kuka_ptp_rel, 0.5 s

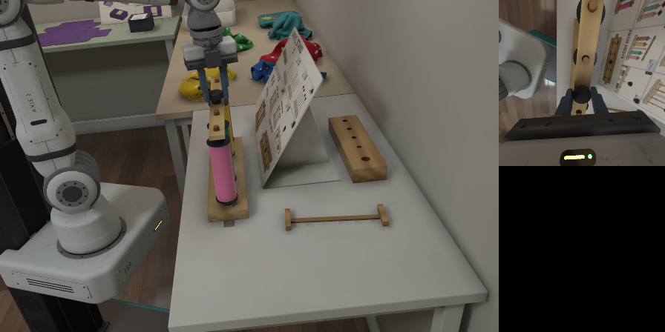R joints -36 -8 112 0 76 94, 345 205 230, 0 0 -100, 85 53 0, 33. Torso joints 332. Camera 734 -673 623, -30 80 -53, 95 29 -9

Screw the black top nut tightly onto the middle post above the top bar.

PTP_REL {A1 0.01, A2 0.01, A3 0.03, A4 -0.04, A5 0.10, A6 61.01}
GRIP(28.7)
